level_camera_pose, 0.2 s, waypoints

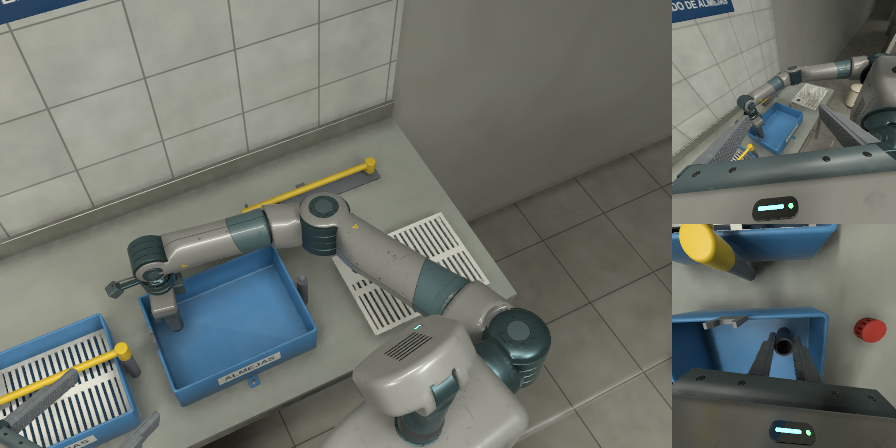R -325 1398 666, 0 100 0, -27 0 96, 30. L -292 946 323, 41 44 80, 90 -4 -44, 128. Base. Camera 1454, 2 84 55, 100 -2 0
R419850416500600500473500596030 L427736331541544580590496456128 B500500500

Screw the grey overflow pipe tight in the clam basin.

R419850417499600501538500593025 L427736331541544580590497456128
